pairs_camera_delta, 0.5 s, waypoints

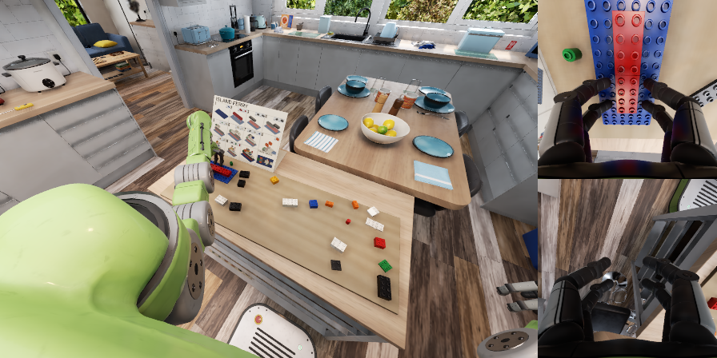R 667 324 473, 0 66 75, -100 -7 6, 43, tips 18 -30 147, 18 29 147, -18 29 147, -18 -30 147. L -279 -62 911, 0 66 75, -46 67 -59, 44, tips 19 30 147, 18 -31 146, -18 -30 146, -18 31 147. Base. Camera 680, 0 -66 -75

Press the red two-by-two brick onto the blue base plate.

R: position x=+0 y=+1 z=+1 thumb thumb_x=+0 thumb_y=+0 thumb_z=+0 index index_x=+0 index_y=+0 index_z=+0 middle middle_x=+0 middle_y=+0 middle_z=+0 ring ring_x=+0 ring_y=+0 ring_z=+0 | L: position x=+58 y=+3 z=-46 rotation rx=+0.0 ry=-0.3 rz=-0.6 grip=-1 thumb thumb_x=+0 thumb_y=+0 thumb_z=+0 index index_x=+0 index_y=+0 index_z=+0 middle middle_x=+0 middle_y=+0 middle_z=+0 ring ring_x=+0 ring_y=+0 ring_z=+0 | base forward=+0 left=+0 turn_left=+0.0
